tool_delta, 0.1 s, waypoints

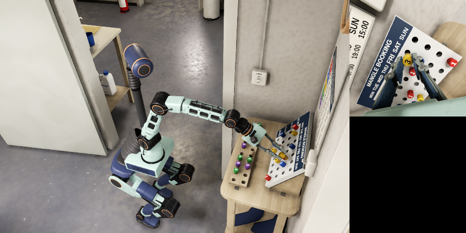R 381 1133 910, 76 57 -32, -65 58 -50, 24. Base. Camera 2115, -7 68 73, 100 10 0

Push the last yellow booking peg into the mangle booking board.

R500500520500500500476 B500500500
